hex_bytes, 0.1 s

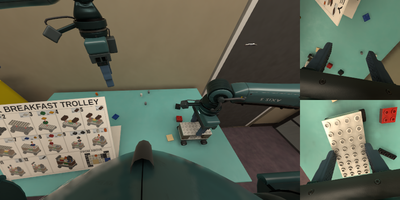R 210 408 231, 0 100 -1, -4 1 100, 57. L -138 186 293, 0 100 0, -34 0 94, 68. Base. Head -3 46. Camera 502, 0 71 70, 100 0 0

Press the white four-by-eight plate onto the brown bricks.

80080080080080080093280080080080080080062B800800800800800
